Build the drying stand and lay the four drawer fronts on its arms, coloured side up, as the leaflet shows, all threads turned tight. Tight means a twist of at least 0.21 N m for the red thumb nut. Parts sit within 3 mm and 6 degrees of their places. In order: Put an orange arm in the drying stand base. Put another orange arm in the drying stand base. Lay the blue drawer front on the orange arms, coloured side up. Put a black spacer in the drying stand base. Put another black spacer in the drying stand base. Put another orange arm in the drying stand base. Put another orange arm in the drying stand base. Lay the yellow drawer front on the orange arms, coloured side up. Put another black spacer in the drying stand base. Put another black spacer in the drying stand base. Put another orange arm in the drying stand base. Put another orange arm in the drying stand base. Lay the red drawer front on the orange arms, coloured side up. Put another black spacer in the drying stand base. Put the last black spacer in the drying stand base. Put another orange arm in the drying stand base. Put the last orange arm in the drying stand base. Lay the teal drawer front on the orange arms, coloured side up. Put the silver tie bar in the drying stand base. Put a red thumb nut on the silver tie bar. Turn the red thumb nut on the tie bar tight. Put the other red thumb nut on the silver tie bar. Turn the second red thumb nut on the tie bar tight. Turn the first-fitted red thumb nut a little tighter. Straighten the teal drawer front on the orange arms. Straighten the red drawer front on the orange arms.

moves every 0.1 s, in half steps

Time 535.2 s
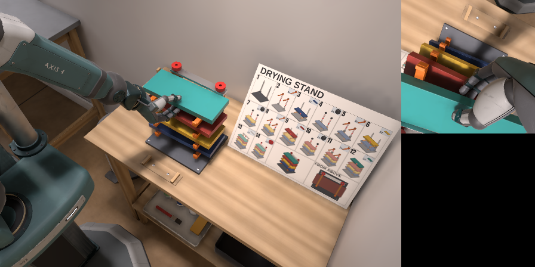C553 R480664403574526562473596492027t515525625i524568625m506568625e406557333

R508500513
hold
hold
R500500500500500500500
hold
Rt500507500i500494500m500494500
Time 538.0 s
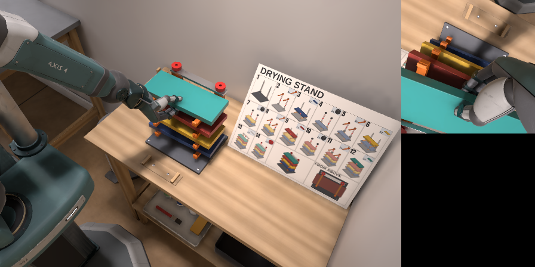C553 R481664403574527561472596491014t515532624i524561625m507562626e406557334

R500498500493500508500t500497500i499503500m500503500
R500498500491500508500t500496500i499505500m500505500
R500498500494500506500t500491499i500509499m500508499
Rt500493500i501507500m499506500
Rm499503500
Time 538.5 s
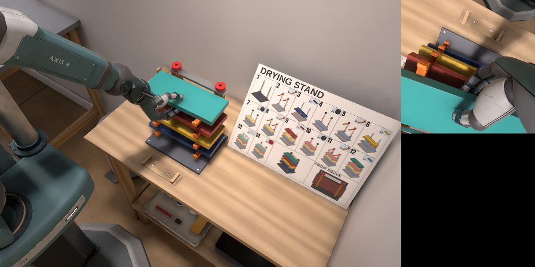C553 R481664403572534560467593486029t515525624i523568625m507570625e406557334

Rt501499500
R499500497m500499500
R492500487
R483498476500502500500
R477494465
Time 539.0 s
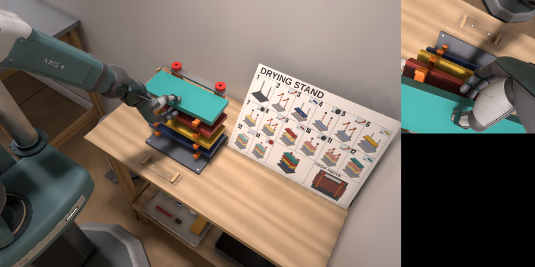C553 R479664400573534559467593486032t515523624i524571625m506570626e405557332

R471492459
R459494451
R448496446
R446498447
R451500455
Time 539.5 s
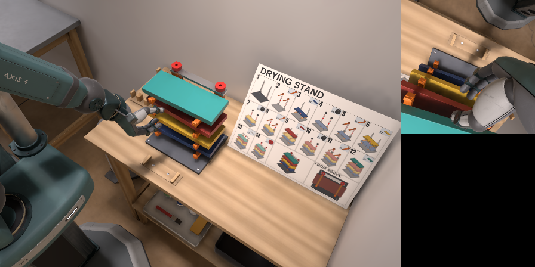C553 R468663388573534559467593486032t515523624i524571625m506570626e395554321

R471500474
hold
hold
hold
hold
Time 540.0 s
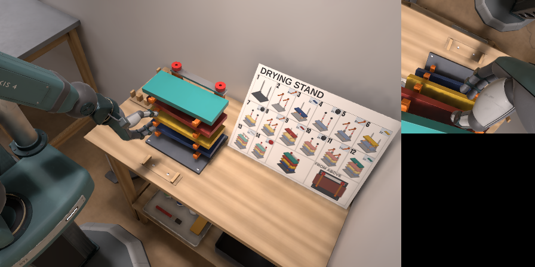C553 R465663385573534559467593486032t515523624i524571625m506570626e391553318

R500490500e500492500
R500476500e500476500
R500460500e498462499
R500448500e496456494
R500446500e494456494
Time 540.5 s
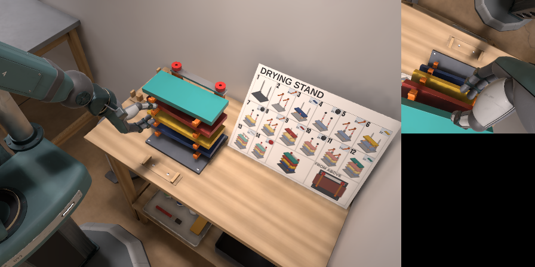C553 R465655385573535559467593486032t515523624i524571625m506570626e391547317

R500454500e497456497
R500458500e500458500
R500460500e502458501
R501458498e500458500
R501462498e503458503
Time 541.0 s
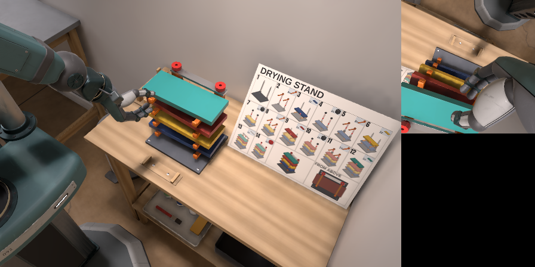C553 R465643385573534559467593486032t515523624i524571625m506570626e390536317

R500474500e510460509
hold
hold
hold
hold
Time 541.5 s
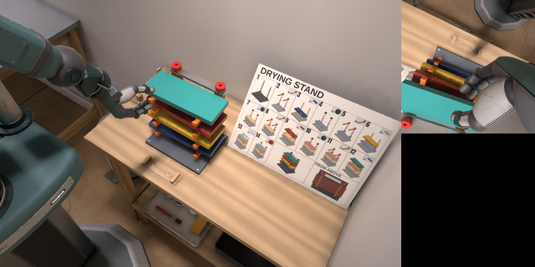C553 R465641385573535559467593486032t515523624i524571625m506570626e392531318

hold
R508526507503500497500t500501500i500499500m500498500
R516556516506500494500t500508499i499496499m500495499
R524582522509500492500t500503500i500498500m500498499
R527592527509500490500t500509498i499495499m500495498
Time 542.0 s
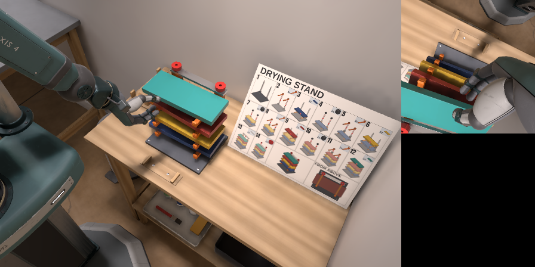C553 R469653389574529560471595491025t515528624i524568625m506567625e401533328

R526596525509500490500t500501500i500499500m500499500
R524592524509500490500t500497501m500502501
R522584522509502492500
R519574521509500492500i501501501
R515558518506500494500
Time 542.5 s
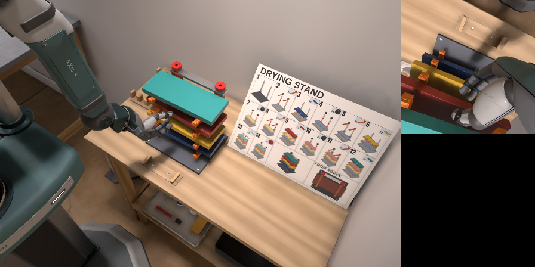C553 R475674395576518562478598498027t515526624i524568626m506568625e424548351

R511544512506500496500
R506524506
hold
hold
hold
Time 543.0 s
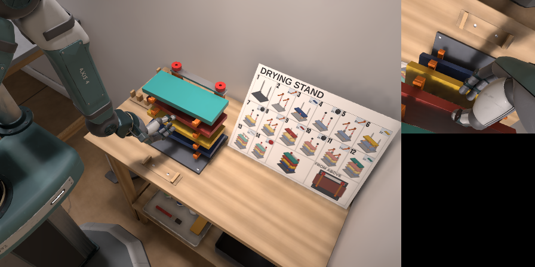C553 R476678396577516562480598500027t515526624i524568626m506568625e429554356

R504500506
R508500513
R510500516498498499500
R510500516
R512500516
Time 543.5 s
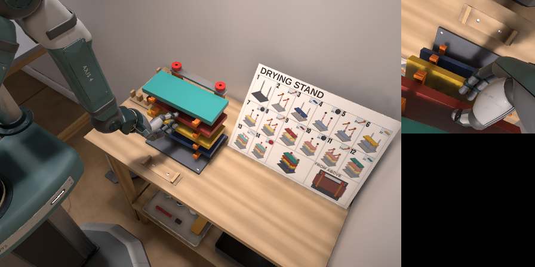C553 R478678399576516563480598499027t515526624i524568626m506568625e429554357

R512500516500500500500
R510498516
R508498513
R506500508500500500500
hold
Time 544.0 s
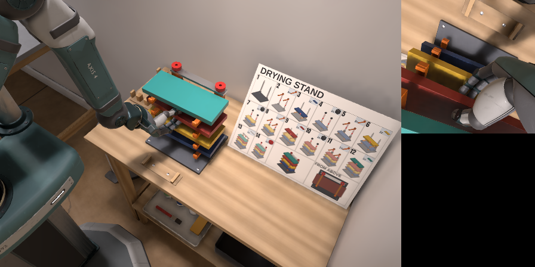C553 R480678403576516563480598499027t515526624i524568626m506568625e429555357

hold
hold
Rt500506500i500493500m500489500
hold
Rt500506500i499493500m500494500
Rt500501500i499498500m500498499
